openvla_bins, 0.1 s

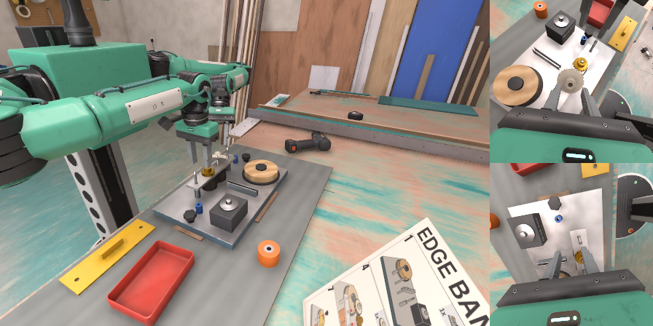R -126 -5 686, 0 86 51, -88 -24 42, 40. L -92 -71 823, -3 99 -13, -100 -3 5, 40. Base. Camera 1317, -1 -86 -51

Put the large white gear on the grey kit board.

128 128 128 128 128 128 92 128 128 128 128 128 128 93 128 128 128
